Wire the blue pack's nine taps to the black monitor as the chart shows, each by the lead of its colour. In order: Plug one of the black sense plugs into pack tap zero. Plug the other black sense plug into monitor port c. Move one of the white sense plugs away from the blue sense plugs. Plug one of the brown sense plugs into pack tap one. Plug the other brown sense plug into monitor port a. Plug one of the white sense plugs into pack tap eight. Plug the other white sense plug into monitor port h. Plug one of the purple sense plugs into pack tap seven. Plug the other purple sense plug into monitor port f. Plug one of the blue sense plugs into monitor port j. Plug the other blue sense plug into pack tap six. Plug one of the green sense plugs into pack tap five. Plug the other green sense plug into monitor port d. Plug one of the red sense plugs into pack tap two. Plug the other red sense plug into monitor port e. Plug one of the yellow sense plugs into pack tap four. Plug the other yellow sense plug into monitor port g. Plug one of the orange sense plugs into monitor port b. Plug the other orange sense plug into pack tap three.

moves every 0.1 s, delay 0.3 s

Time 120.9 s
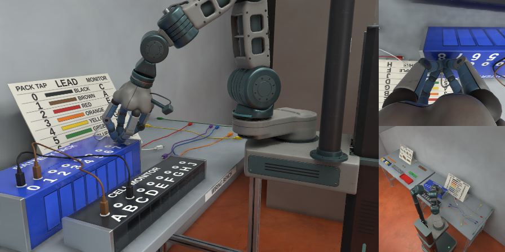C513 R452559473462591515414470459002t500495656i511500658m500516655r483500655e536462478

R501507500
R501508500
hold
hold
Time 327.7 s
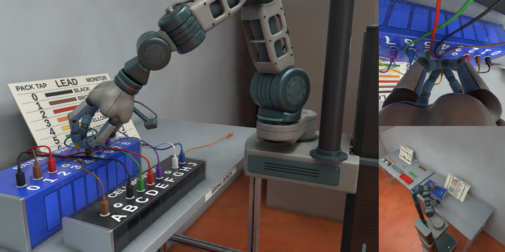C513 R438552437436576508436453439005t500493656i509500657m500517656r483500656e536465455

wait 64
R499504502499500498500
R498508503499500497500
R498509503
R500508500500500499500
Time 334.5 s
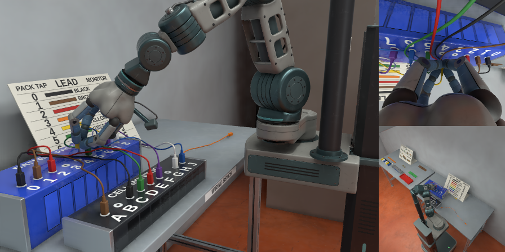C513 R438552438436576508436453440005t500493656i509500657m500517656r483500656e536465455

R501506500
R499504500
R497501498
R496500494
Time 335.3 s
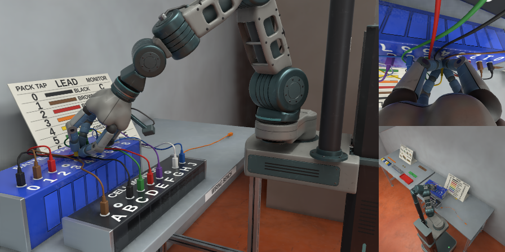C513 R437557437438578508434454440005t500493656i509500657m500517656r483500656e532467454

hold
hold
R502498503
R503497505
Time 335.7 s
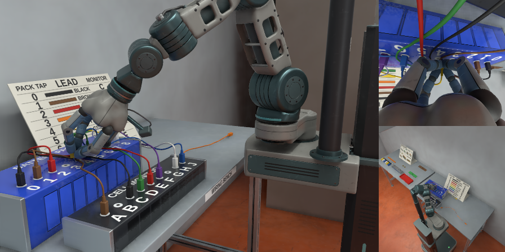C513 R435557435438578508434454440005t500493656i509500657m500517656r483500656e531468453

R504497506
R503498505
R502500503
hold
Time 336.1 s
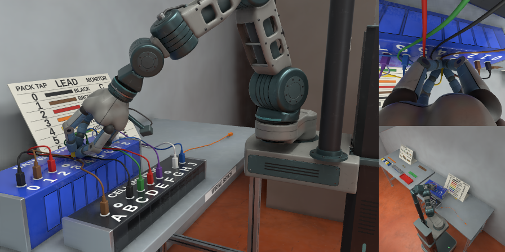C513 R436556436438578508434454440005t500493656i509500657m500517656r483500656e532467453

hold
hold
hold
hold
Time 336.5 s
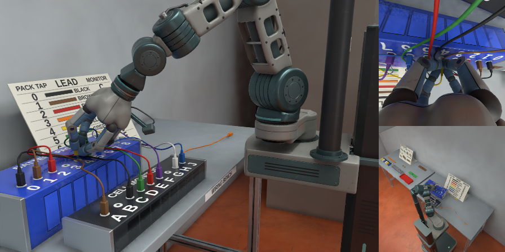C513 R437556437438578508434454440005t500493656i509500657m500517656r483500656e533467454

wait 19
R504500500
R508501499
R508502499
R505503499
hold
R500501498
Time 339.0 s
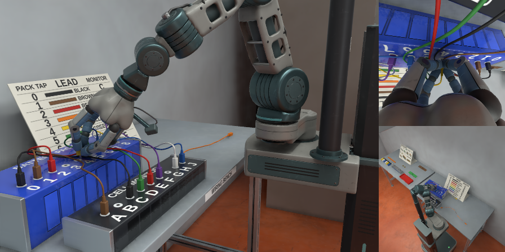C513 R439556437438578508434454440005t500493656i509500657m500517656r483500656e534466454

R499500495
R497500492
R496500491
R496500491
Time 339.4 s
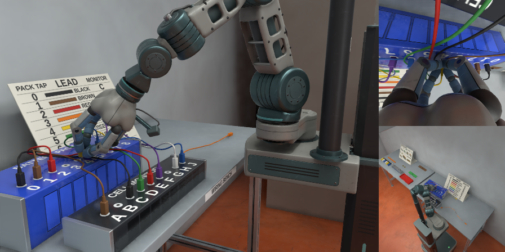C513 R439557436438578508434454440005t500493656i509500657m500517656r483500656e534466454

R496500491
R497500492
R497500492
R497500494
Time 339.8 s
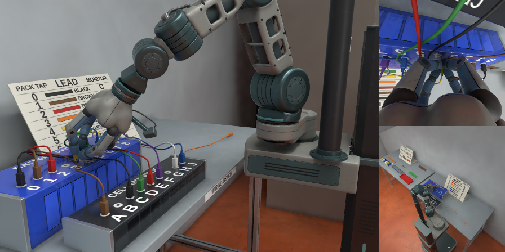C513 R438557433438578508434454440005t500493656i509500657m500517656r483500656e533467452

hold
hold
hold
hold
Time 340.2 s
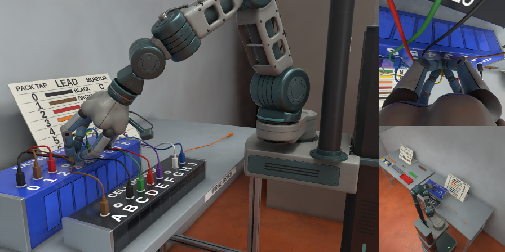C513 R437557430438578508434454440005t500493656i509500657m500517656r483500656e531468450

hold
hold
R500499504
R501498508
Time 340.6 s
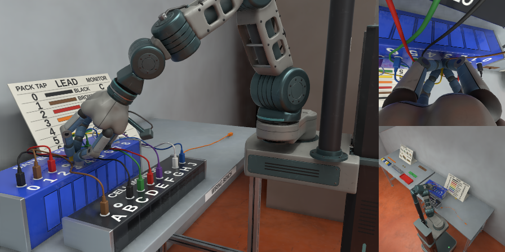C513 R437557430438578508434454440005t500493656i509500657m500517656r483500656e531468450

R501497511
R500497512
R500499512
R499500511
R500500509
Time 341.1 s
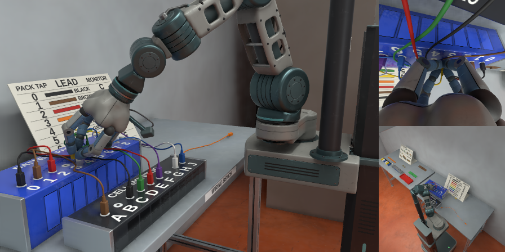C513 R437556433438578508434454440005t500493656i509500657m500517656r483500656e532467452

R500500505
R500499502
hold
hold
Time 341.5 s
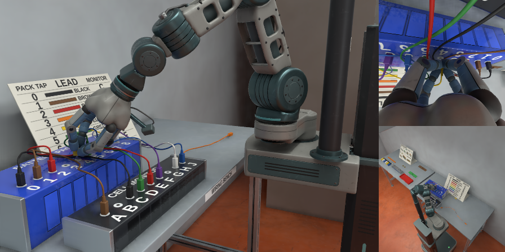C513 R437556437438578508434454440005t500493656i509500657m500517656r483500656e532467454

hold
hold
hold
R500502500
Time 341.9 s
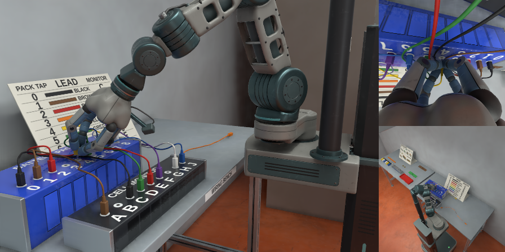C513 R437556438438578508434454440005t500493656i509500657m500517656r483500656e532466455

R501504500
R501504500
R500503500
R500503500500500499500
R500504500500499498500
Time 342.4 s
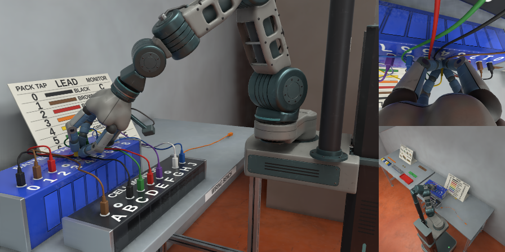C513 R437557437438578508434454440005t500493656i509500657m500517656r483500656e532467454

R500504500499499495500
R500504500498500492500
R499505500498500489500
R499506499498500486500
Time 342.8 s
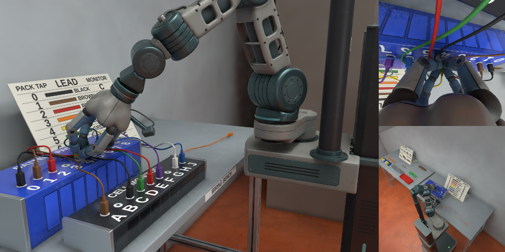C513 R437558438439579508434455440005t500493656i509500657m500517656r483500656e531467454

R499508500498500485500
R500510500498499486500
R500509500498499490500
hold
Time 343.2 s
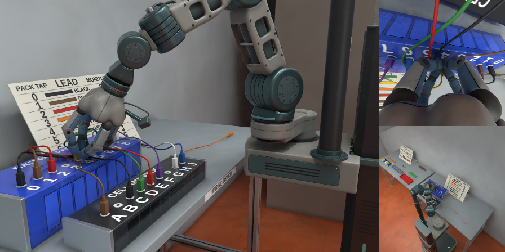C513 R437558437452588505427464441005t500493656i509500657m500517656r483500656e527467456

R500501500500500501500m500472482
hold
hold
hold
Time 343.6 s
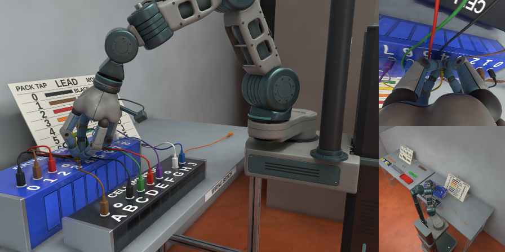C513 R437559437460592503425470441005t500493656i509500657m500517655r483500655e523469458

hold
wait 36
R499501500t500516489i473500480m500475484r525500484
Rt500504495i489500491m500487493r513500493
Rt500490500i506500498m500500501r499500500
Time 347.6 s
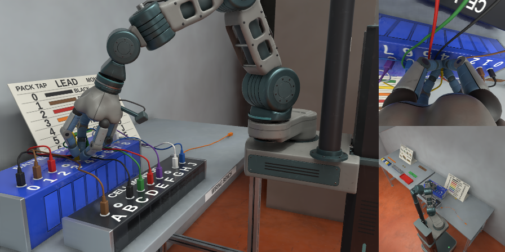C513 R437559437459591504425469441005t500493656i509500657m500517655r483500656e524468457

Rt500486502i512500501m500504502r496500502
Rm500504502r496500502
Rm500504502r496500502
R499501500m500503501
Rt500495502i504500501m500501500
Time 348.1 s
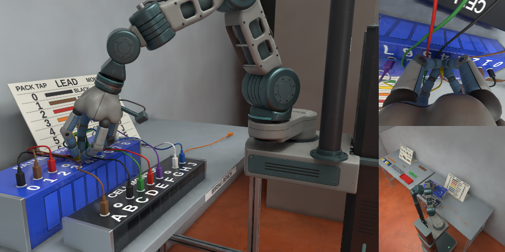C513 R437559437459591504425469441014t500485656i514500656m500519657r481500656e524468457

R500501501t500494501i504500501
R500499501t500494502i505500501r499500500
R503496501t500492502i507500501m500501500r497500500
R508492500t500493502i505500501
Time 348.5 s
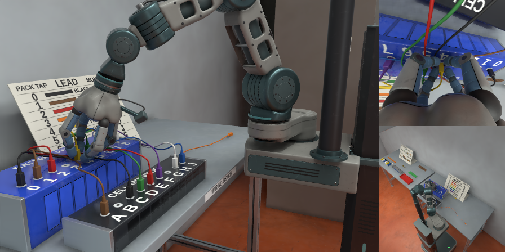C513 R437559437459591504425469441022t500481657i519500657m500522658r477500658e524468457

R515486500i501500500
R521482500501500500500t500500499m500502500
R521477503502498499500t500490499i511500500m500513500r488500500
R516470508503496498500t500489499i514500500m500515500r487500499
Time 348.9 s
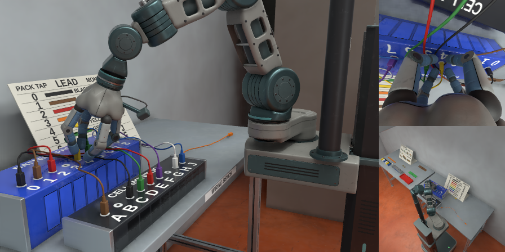C513 R439556437459591504425469441030t500473658i525500658m500523658r475500658e526468458

R508464518506493497500
R502460526510489495500
R498464534512485493500
R496470541514483492500r499500500
